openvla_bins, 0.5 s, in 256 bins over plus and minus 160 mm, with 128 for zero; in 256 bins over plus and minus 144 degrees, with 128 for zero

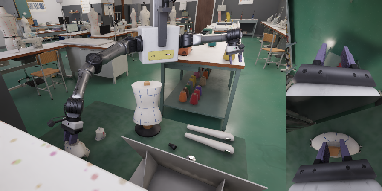R -362 218 802, -19 98 11, -85 -22 47, 32. L 621 -232 1088, 21 95 25, -93 12 34, 43. Base. Camera 647, -3 -89 -46

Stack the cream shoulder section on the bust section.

154 61 111 128 124 126 0 128 128 128 128 128 128 117 128 128 128
